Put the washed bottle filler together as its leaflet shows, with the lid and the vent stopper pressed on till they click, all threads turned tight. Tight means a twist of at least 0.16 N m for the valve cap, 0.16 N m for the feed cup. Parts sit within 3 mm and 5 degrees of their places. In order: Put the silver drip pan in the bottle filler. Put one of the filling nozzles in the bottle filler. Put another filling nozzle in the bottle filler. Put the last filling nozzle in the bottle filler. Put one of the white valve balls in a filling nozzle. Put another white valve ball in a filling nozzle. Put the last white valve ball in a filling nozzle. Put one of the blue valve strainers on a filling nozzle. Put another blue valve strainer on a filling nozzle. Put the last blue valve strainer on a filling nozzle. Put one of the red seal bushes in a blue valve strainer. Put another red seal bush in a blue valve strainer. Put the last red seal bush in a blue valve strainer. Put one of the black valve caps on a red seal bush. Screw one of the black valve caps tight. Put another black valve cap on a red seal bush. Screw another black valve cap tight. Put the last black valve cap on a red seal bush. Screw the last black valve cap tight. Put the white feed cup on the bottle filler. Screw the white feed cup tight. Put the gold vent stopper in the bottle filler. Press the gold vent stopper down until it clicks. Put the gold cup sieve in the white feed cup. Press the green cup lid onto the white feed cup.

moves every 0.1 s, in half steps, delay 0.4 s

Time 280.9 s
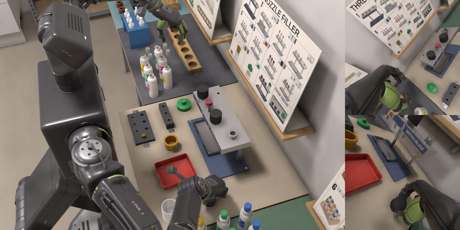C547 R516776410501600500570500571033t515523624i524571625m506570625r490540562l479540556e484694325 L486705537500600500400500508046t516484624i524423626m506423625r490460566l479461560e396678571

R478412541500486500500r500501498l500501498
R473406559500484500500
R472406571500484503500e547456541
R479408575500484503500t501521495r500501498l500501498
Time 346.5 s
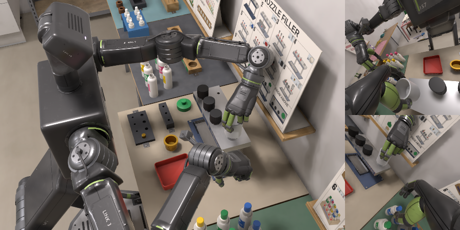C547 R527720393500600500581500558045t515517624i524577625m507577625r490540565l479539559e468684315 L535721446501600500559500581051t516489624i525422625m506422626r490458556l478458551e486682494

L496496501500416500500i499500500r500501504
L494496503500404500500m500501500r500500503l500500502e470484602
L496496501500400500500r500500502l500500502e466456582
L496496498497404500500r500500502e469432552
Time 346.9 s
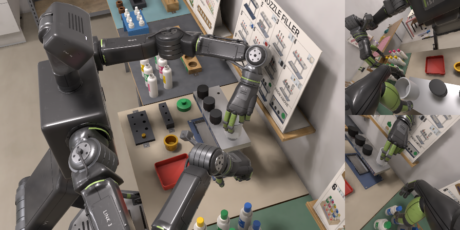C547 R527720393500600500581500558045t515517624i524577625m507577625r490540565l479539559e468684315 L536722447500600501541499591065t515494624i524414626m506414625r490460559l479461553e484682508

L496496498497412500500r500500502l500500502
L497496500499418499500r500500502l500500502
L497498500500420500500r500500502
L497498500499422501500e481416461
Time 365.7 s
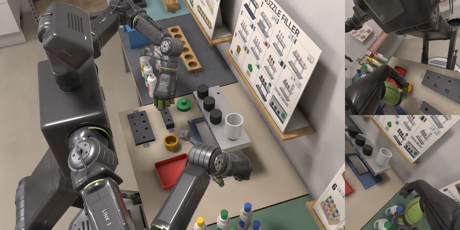C547 R527720393500600500581500558045t515517624i524577625m507577625r490540565l479539559e468685315 L480739488500600500523500597005t515465624i523448624m506443625r490459557l478459551e438690566

L598442525501472499500t502482493i498507497m500513493
L603462526501470499500
L605492524501468499500t502486494i498507497m499506497
L595532522501468499500m499503499
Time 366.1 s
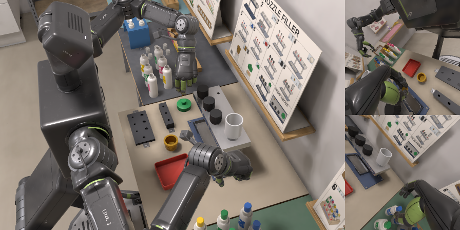C547 R527720393500600500581500558045t515517624i524577625m507577625r490540565l479539559e468685315 L499723493500600500504500600005t515465624i523448624m506442626r490457556l478458551e445682562

L577562517501472499500t500503503i501500502m500499504r500503510l501503508e530518479
L545570511501482499500t500503503
L518558505500490497500t500500502m501500502
L503534503t500498500i500503499m500501500
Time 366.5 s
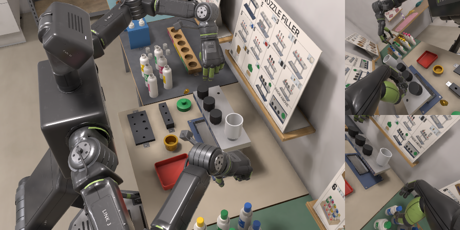C547 R527720393500600500581500558045t515517624i524577625m507577625r490540565l479539559e468685315 L522720498499600501481499598000t515457621i522450624m506450622r490457556l478458551e455681556

Lt501489496i499506497m500505497r500499499l500499499
L496500501501500499500t501487495i498507497m499507497r500500497l501500497
Lt500496499i499502499m500502499l501499497
Lt500498499r500500497
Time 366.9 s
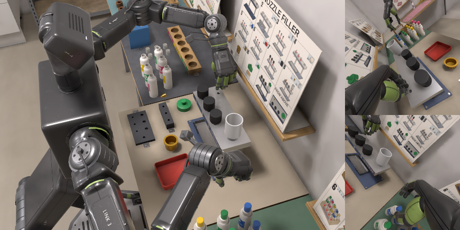C547 R527720393500600500581500558045t515517624i524577625m507577625r490540565l479539559e467685315 L529732499500600500472500596000t515459624i524449626m506449625r490460566l479461559e457686555

Lr500500497l500499498
Lr500499498
hold
hold
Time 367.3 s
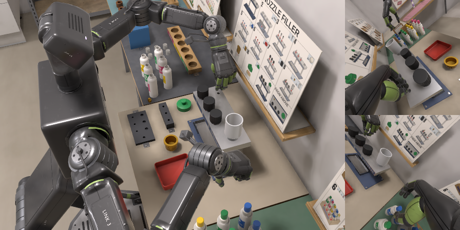C547 R527720393500600500581500558045t515517624i524577625m507577625r490540565l479539559e467685315 L528732499500600501472499596000t515458624i523450625m506450625r490460562l479460556e457686555

hold
hold
hold
hold
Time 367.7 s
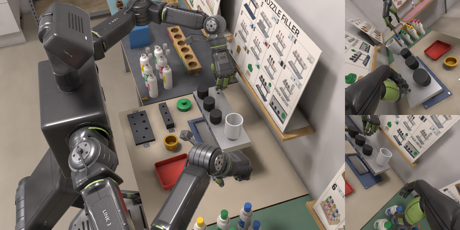C547 R527720393500600500581500558045t515517624i524577625m507577625r490540565l479539559e467685315 L528732499500600501472499596000t515459624i523450625m506450625r490459560l479460555e457686555

hold
hold
R484480525500490500500 L486484523500494500500
R472462549500478500500 L472468549500486500500
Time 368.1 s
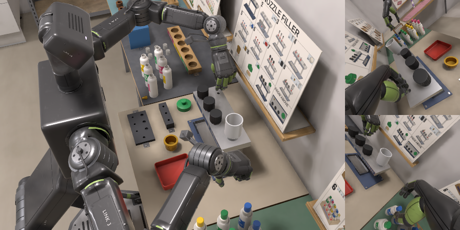C547 R527720393500600500581500558045t515517624i524577625m507577625r490540565l479539559e467685315 L528732499500600501472499596000t515459624i523450625m506450625r490459560l479460555e457686555

R459446574499466499500 L455456575499480499500
R454440587500462500500 L441450587499476499500
R457446578500466500500 L434448591500474500500e407482546
R468460558500474500500 L433448590500474500500e407480537
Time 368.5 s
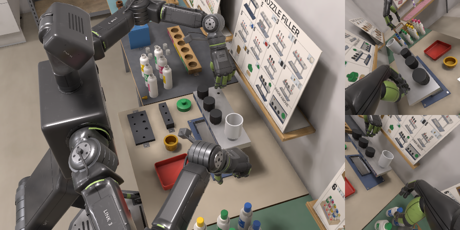C547 R523715400500600500574500567045t515517624i524577625m507577625r490540565l479539559e470683316 L525728506500600501465499594000t515459624i523450625m506450625r490459560l479460555e452684558

R481478530501484501500 L431450588499474501500e406486530
L431450585500474503500
L431452585501472501500
L434452586500474500500
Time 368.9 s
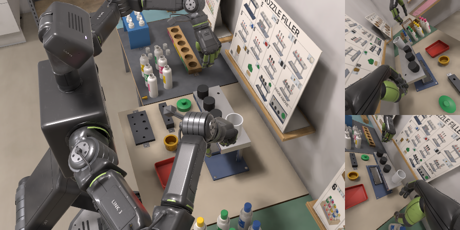C547 R516705415500600499557500582045t515517624i524577625m507577625r490540565l479539559e481675323 L511717526501600500448500585000t515459624i523450625m506450625r490459560l479460555e432681568

L445460571500478500500
L459470553500484503500
L479484527500492503500
L493492507
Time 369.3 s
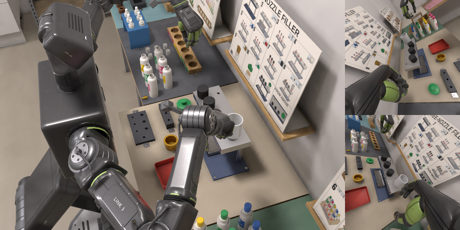C547 R515705415500600500556500583045t515517624i524577625m507577625r490540565l479539559e482675324 L498709542501600500434501575000t515459624i523450625m506450625r490459560l479460555e413681572

hold
hold
hold
hold
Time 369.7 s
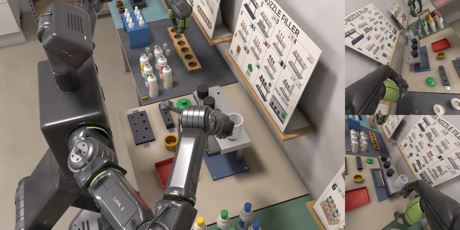C547 R515705415500600500556500583045t515517624i524577625m507577625r490540565l479539559e482675324 L493705549500600499428500570000t515459624i523450625m506450625r490459560l479460555e407682572

hold
L499498496
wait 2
L499498499
hold
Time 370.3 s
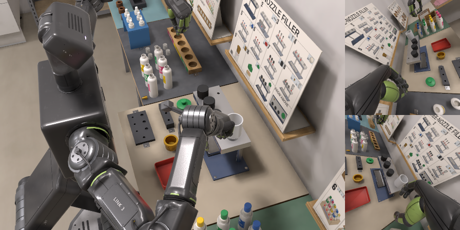C547 R515705415500600500556500583045t515517624i524577625m507577625r490540565l479539559e482675324 L493705549500600500428500570000t515459624i523450625m506450625r490459560l479460555e407682572

B496499500
B486497500
L495496497501500499500 B471493500
R489494491 B458490500
B448487500
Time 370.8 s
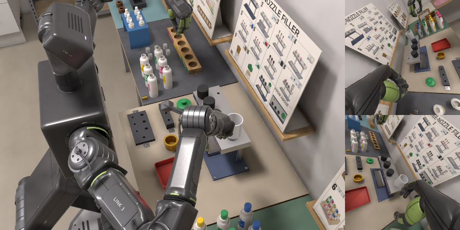C547 R515705415500600500556500583045t515517624i524577625m507577625r490540565l479539559e481675324 L493705549500600500428500570000t515459624i523450625m506450625r490459560l479460555e407682572

B444486500
B445487500
B452489500
B464491500
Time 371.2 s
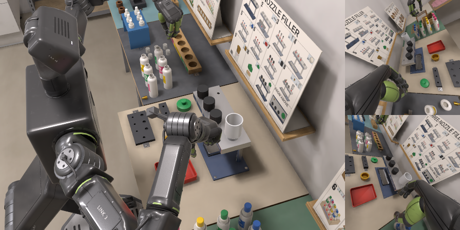C547 R500705406500600500556500583045t515517624i524577625m507577625r490540565l479539559e466675315 L477705541500600500428500570000t515459624i523450625m506450625r490459560l479460555e391682564

B478494500
hold
hold
hold
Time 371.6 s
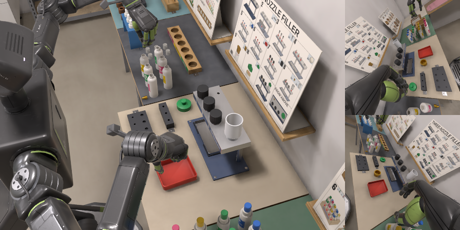C547 R479704395500600501556499583045t515517624i524577625m507577625r490540565l479539559e448675305 L457704529501600500428500570000t515459624i523450625m506450625r490459560l479460555e374682553

hold
R492496497
hold
hold
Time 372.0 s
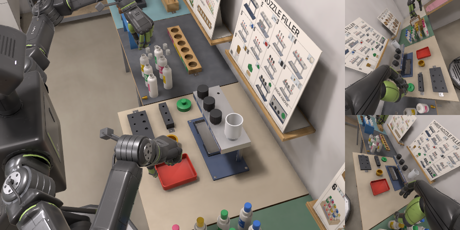C547 R481705395499600500556500583045t515517624i524577625m507577625r490540565l479539559e446675304 L459705529500600500428500570000t515459624i523450625m506450625r490459560l479460555e372682552

hold
hold
hold
Li500501500
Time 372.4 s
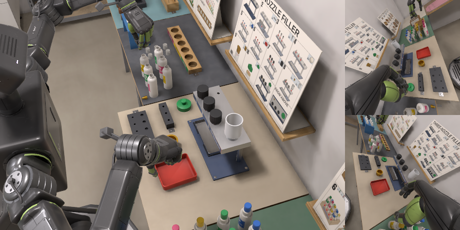C547 R480705395500600500556500583045t515517624i524577625m507577625r490540565l479539559e446675304 L457705529500600500428500570000t515459624i523450625m506450625r490459560l479460555e372682552

Lt500505502i502490503m499504496
Lt499523504i500474504m498511481r500500501l500500501
Lt499535503i496456501m499511464r500500502l500500502
Lt501536499i493461497m501502460r500499503l501501503
Lt501530496i494474496m502495472r500499503l501501503
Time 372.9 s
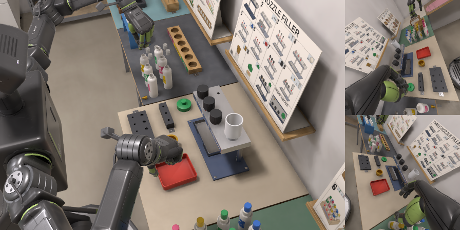C547 R480705395500600500556500583045t515517624i524577625m507577625r490540565l479539559e446675304 L458705529500600500428500570000t515459624i524449626m506450625r490459560l479460555e372682552

Lt500521496i494486496r500500502
Lm500498495r500500502l500500502
Lr500501501
Lr500501501
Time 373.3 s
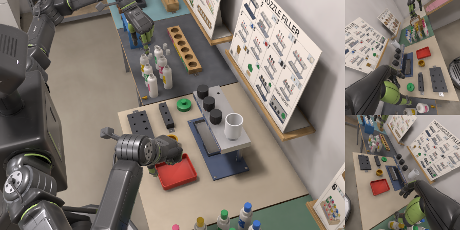C547 R480705395500600500556500583045t515517624i524577625m507577625r490540565l479539559e446675304 L458705529500600500428500570049t515496627i520404627m506460582r490459563l479461557e372682552

L497502500501502499500t500487501i500507501r500501501
L494516500504504496500t500483501i500511501
L490534501509508492500t500485501i500515501
L486554502512512487500t500488500i500514500
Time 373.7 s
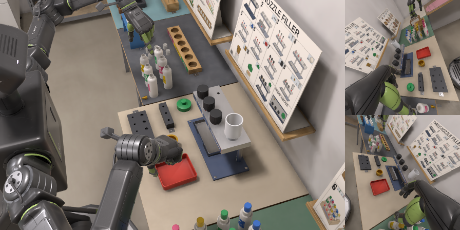C547 R480705395500600500556500583045t515517624i524577625m507577625r490540565l479539559e446675304 L458705529500600500428500570071t515512623i515395624m506457574r490459565l479461560e372682552

L483568505514514482500t500486500i500513500
L481574506515516481500t500487500i500513500
L481576506515518481500t500489500i500513500
L481580506515518478500t500491500i500512500
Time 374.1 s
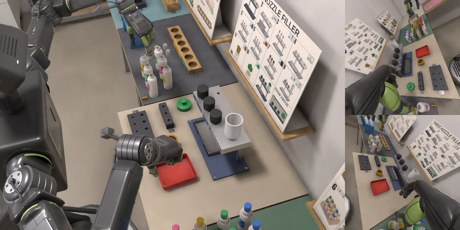C547 R480705395500600500556500583045t515517624i524577625m507577625r490540565l479539559e446675304 L457712530506600506432500574044t515493624i515412625m506457574r490460566l479461560e368684552

L481580506515518478500t500498500i500503500
L481578506515518478500t500502500i500501500
L481578506513516478500t500499500i500503500
L481580509513516478500t501489498i501512498m500500498r500500498l500500498
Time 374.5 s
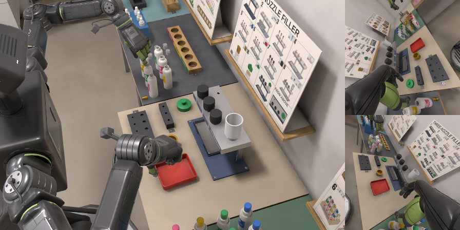C547 R480705395500600500556500583045t515517624i524577625m507577625r490540565l479539559e446675304 L454727532519597514441500581024t515480625i515426625m506457574r490460566l479461560e357688551

L483580508511518477500t500499500i500501500m500500501r500499500l501500500
L488580508510518475500t500499500i499498500m500500501r500500501l500500501
L492580509510518475500t500503501i499496501r500500501l500500501
L501574510510520478500
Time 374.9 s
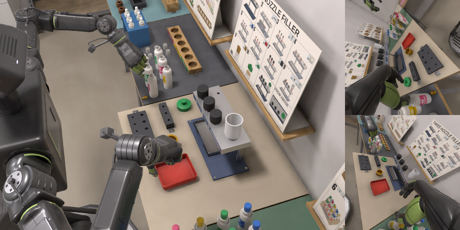C547 R480705395500600500556500583045t515517624i524577625m507577625r490540565l479539559e446675304 L451745534537591521451500587019t515478624i515430625m506457574r490460566l479461560e349689550

L508564512508518479500
L508554509508512485500
L504538504505506490500
L503518500502504496500
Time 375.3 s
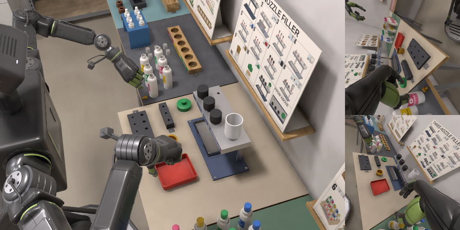C547 R480705395500600500556500583045t515517624i524577625m507577625r490540565l479539559e446675304 L450762536555581521463501593016t515475624i515431625m506457574r490460566l479461560e350690550

hold
hold
hold
hold
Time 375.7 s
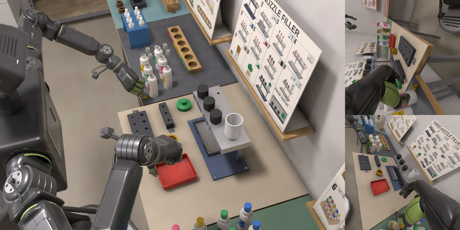C547 R480705395500600500556500583045t515517624i524577625m507577625r490540565l479539559e446675304 L452773537564574519471500596017t515476625i515431625m506457574r490460566l479461560e355692551

L503508500500504500500
L507518502500506500500
L506524500
L503522500501502499500
L500522500
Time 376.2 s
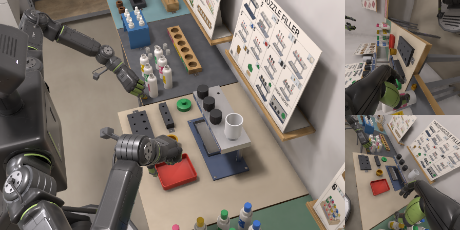C547 R480705395500600500556500583045t515517624i524577625m507577625r490540565l479539559e446675304 L452773537564574519471500596017t515476625i515431625m506457574r490460566l479461560e356692551

L500518500
L499510499
hold
hold
